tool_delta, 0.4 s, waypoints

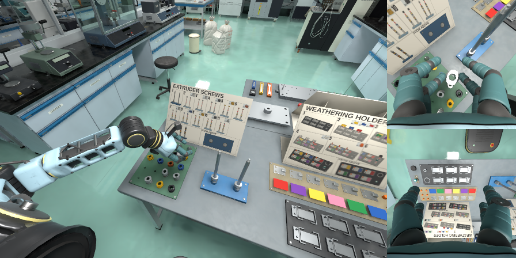R 502 254 72, 0 100 0, -95 0 32, 112, tips 19 -66 131, 19 66 131, -19 66 131, -19 -66 131. L -39 488 361, 57 77 29, 45 0 -90, 36, tips 19 26 131, 19 -26 131, -19 -18 132, -19 22 133. Base. Head 19 46. Camera 686, 0 72 70, 100 0 0

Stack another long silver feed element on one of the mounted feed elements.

R499499501500500500500 L641593503467501538501t500500500i500500500m500512496r500489497 B500500500
